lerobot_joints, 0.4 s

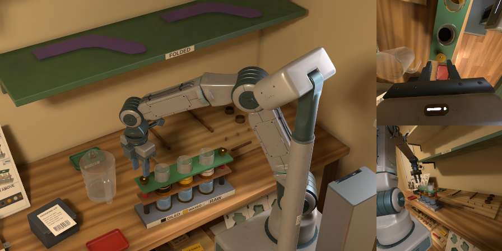R joints -53 18 -7 98 0 65 122, 391 346 214, 1 -4 -100, -97 -24 0, 38. Torso joints 518. Base. Camera -764 872 1328, 68 -41 -60, -53 -85 -1
{"j1.pos": -52.8, "j2.pos": 18.0, "j3.pos": -6.9, "j4.pos": 98.4, "j5.pos": 0.1, "j6.pos": 64.8, "j7.pos": 122.2, "grip.pos": 34, "t1.pos": 518.1, "forward.pos": 0.0, "left.pos": 0.0, "turn_left.pos": 0.0}

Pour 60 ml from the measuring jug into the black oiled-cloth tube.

{"j1.pos": -54.2, "j2.pos": 21.4, "j3.pos": -4.9, "j4.pos": 92.4, "j5.pos": -6.6, "j6.pos": 69.1, "j7.pos": 112.2, "grip.pos": 45, "t1.pos": 518.1, "forward.pos": 0.0, "left.pos": 0.0, "turn_left.pos": 0.0}
